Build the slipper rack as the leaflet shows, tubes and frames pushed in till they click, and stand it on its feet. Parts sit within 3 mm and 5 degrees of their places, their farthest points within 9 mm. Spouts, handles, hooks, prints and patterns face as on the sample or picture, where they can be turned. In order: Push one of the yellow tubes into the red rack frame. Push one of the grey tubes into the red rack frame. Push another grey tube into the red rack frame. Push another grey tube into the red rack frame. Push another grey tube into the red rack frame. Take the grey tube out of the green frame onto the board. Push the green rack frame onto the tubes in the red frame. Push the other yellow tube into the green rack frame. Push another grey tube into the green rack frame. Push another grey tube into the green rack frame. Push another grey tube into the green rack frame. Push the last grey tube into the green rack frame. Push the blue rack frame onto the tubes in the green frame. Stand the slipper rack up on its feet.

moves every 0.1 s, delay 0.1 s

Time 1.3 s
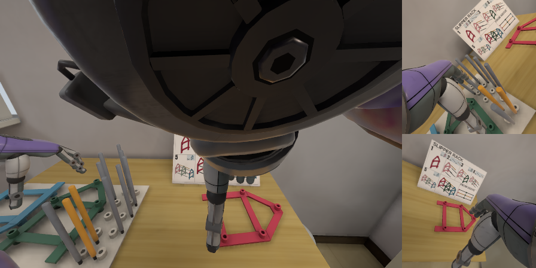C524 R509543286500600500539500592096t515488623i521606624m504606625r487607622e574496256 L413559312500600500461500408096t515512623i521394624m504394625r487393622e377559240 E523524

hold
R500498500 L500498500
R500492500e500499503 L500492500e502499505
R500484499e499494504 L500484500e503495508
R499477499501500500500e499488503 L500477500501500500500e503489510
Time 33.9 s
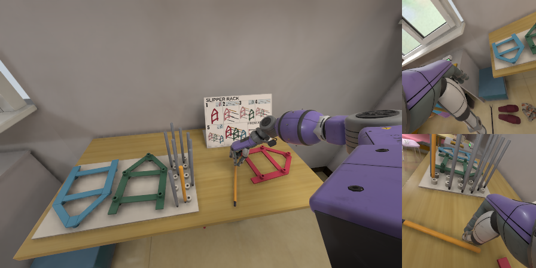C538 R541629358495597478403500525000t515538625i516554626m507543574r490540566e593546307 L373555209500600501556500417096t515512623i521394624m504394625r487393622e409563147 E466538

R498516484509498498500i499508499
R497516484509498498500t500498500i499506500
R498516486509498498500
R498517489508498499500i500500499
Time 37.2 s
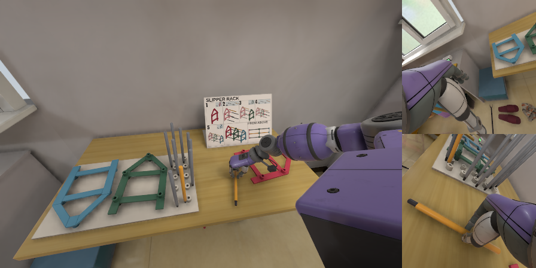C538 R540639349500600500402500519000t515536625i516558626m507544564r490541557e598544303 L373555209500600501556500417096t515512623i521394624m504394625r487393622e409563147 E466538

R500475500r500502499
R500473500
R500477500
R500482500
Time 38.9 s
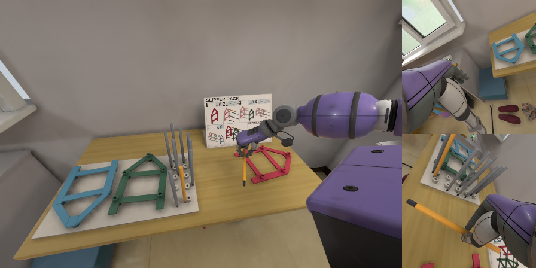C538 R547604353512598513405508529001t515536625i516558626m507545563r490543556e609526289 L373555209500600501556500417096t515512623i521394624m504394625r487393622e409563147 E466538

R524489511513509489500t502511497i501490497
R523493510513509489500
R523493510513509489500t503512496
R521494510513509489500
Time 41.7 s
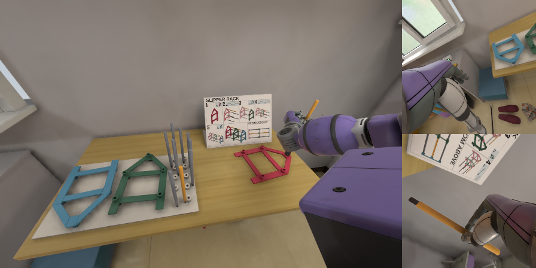C538 R617586386595503531469496595000t515536624i516558626m507545563r490543556e604535297 L373555209500600501556500417096t515512623i521394624m504394625r487393622e409563147 E466538

hold
R500504500
R500510500
R499519500
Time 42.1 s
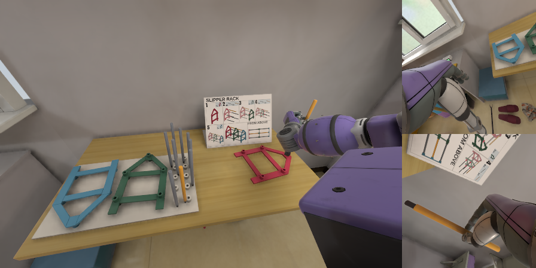C538 R616587386595503531469496595000t514536624i516558626m507545563r490543556e604536297 L373555209500600501556500417096t515512623i521394624m504394625r487393622e409563147 E466538

R500526499500501500500t502511497
R500531499
R500530500500501501500
R499524500
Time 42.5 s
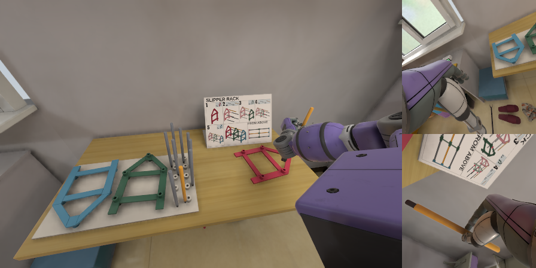C538 R616596386595503530470496595000t515536624i516558626m507545563r490543556e601541300 L373555209500600501556500417096t515512623i521394624m504394625r487393622e409563147 E466538

R500515500
R500506500
hold
hold
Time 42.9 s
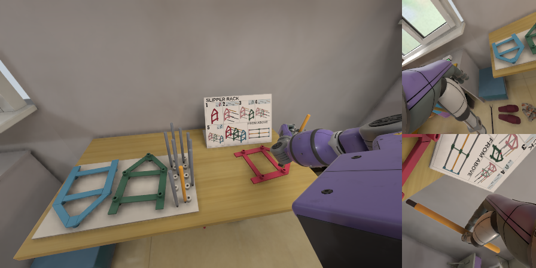C538 R616603386595504530470496595000t515536625i516558626m507545563r490543556e598545302 L373555209500600501556500417096t515512623i521394624m504394625r487393622e409563147 E466538

hold
R500501500501500499500
R500504500501500498500
R500506500501500498500
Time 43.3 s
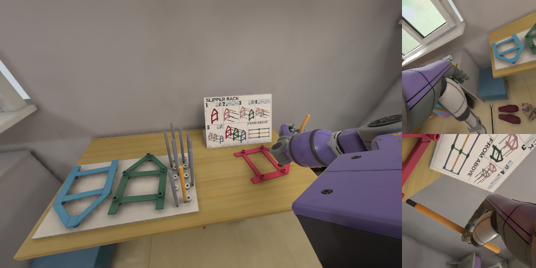C538 R616604386595502530470495595000t515536625i516558626m507545563r490543556e598546302 L373555209500600501556500417096t515512623i521394624m504394625r487393622e409563147 E466538

R500506500e495503505
R500506500500500499500
R500505500
R500505499
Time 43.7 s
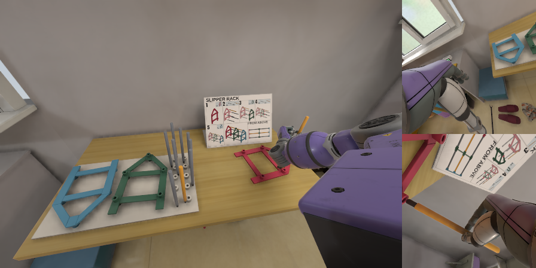C538 R616606386595501530470495595000t515536625i516558626m507545563r490543556e596547304 L373555209500600501556500417096t515512623i521394624m504394625r487393622e409563147 E466538

R500505500
R500506500
R500506500
R500506499
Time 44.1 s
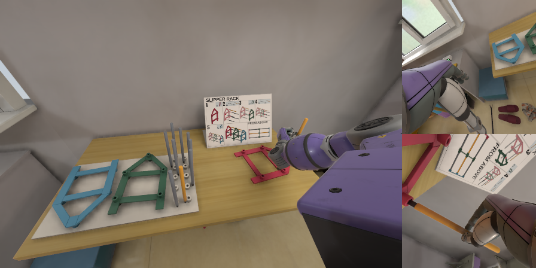C538 R616608386595501530470495595000t515536625i516558626m507545563r490543556e595549304 L373555209500600501556500417096t515512623i521394624m504394625r487393622e409563147 E466538

R500505499
R500505499
R500503500
hold
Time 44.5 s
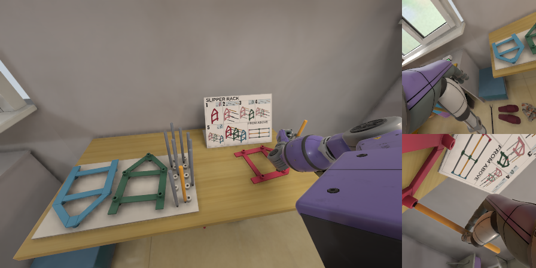C538 R616610385595501530470495595000t515536625i516558626m507545563r490543556e595550305 L373555209500600501556500417096t515512623i521394624m504394625r487393622e409563147 E466538

R500500500
hold
Rt502508498i501493498
Rt500502499i500498499
Rt500499500i500501500
Rt500499500i500501500
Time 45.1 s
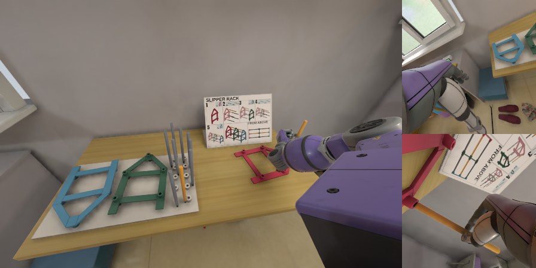C538 R616610385595501530470495595002t515535625i516559626m507545563r490543556e594550305 L373555209500600501556500417096t515512623i521394624m504394625r487393622e409563147 E466538

Rt500498500i500502500
Rt500498500i500502500
Rt500493500i499506500m500500502r500498504
Ri499506500m500499507r500497506
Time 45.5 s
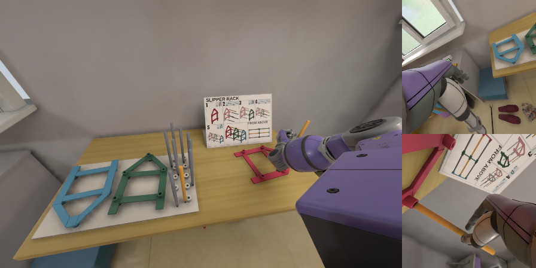C538 R616610385595501530470495595004t515533625i516561626m507545563r490543556e594550305 L373555209500600501556500417096t515512623i521394624m504394625r487393622e409563147 E466538

Rm499500505r500497507
Rm499500503r500499506
Rm500500502r500500504
Rm500500502r500500503
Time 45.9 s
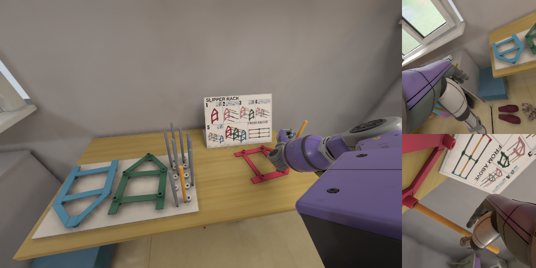C538 R616610385595501530470495595013t515528625i515567626m506544569r490540563e594550305 L373555209500600501556500417096t515512623i521394624m504394625r487393622e409563147 E466538

R499500500m500500502
R495500499m500500502
R490500497m500500502
R483500495m500500502
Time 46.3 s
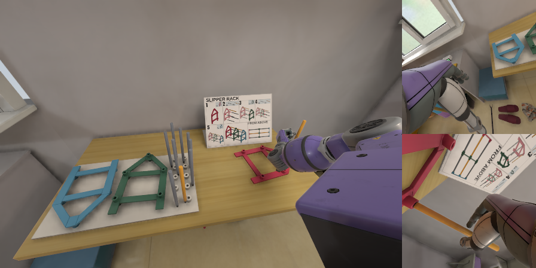C538 R615610385595501530470495595013t515527625i515567626m506544571r490540566e594550305 L373555209500600501556500417096t515512623i521394624m504394625r487393622e409563147 E466538

R480500493m500500502
R482500494m500500502
R487499496
R489495497
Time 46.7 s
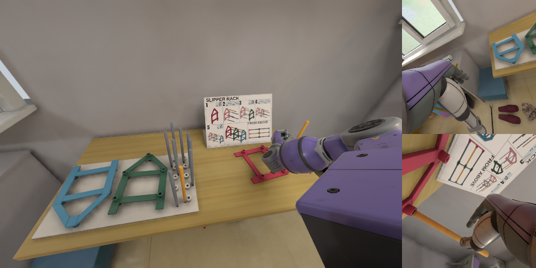C538 R608610383595501530470495595013t515527625i515567626m507544574r490540566e594551305 L373555209500600501556500417096t515512623i521394624m504394625r487393622e409563147 E466538

R490490497500500501500
R489483497499500505500
R488478496497500509500
R490476497496501513500
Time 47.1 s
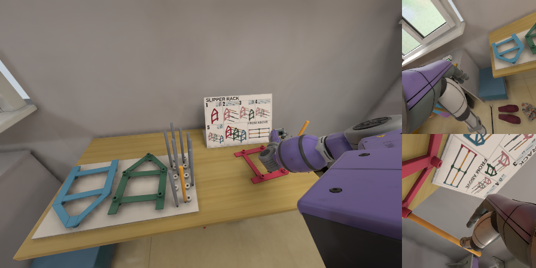C538 R604607382595504530470495595013t515527625i515567626m507544574r490540566e595548304 L373555209500600501556500417096t515512623i521394624m504394625r487393622e409563147 E466538

R495477499495501516500
R501479501495501518500
R506480502495501519500
R508482502495500519500
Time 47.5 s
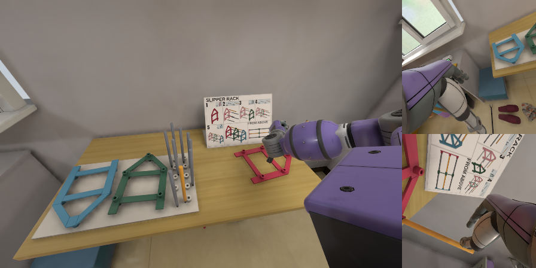C538 R602597381591530528472495596013t515527625i515567626m507544574r490540566e604536297 L373555209500600501556500417096t515512623i521394624m504394625r487393622e409563147 E466538

R509483503495500519500
R510484503495501519500
R511484504495501519500
R510485504495500519500
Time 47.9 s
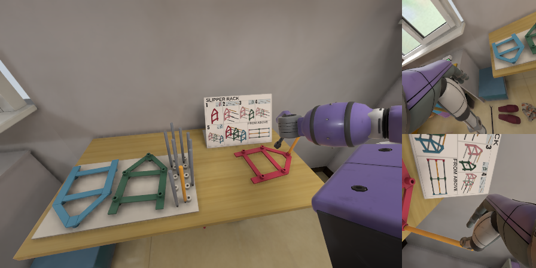C538 R605591382580556524475495597013t515527625i515567626m507544574r490540566e609528290 L373555209500600501556500417096t515512623i521394624m504394625r487393622e409563147 E466538

R510486503495500519500
R510485503495501519500e507494486
R510486503494501518500
R510486503494501518500
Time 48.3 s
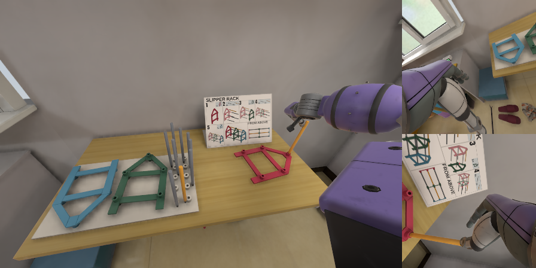C538 R608586383562577518477496597013t515527625i515567626m507544574r490540566e611525285 L373555209500600501556501417096t515512623i521394624m504394625r487393622e409563147 E466538

R510486503495500519500
R511485504495501520500
R512485504495501519500
R511485504495500519500
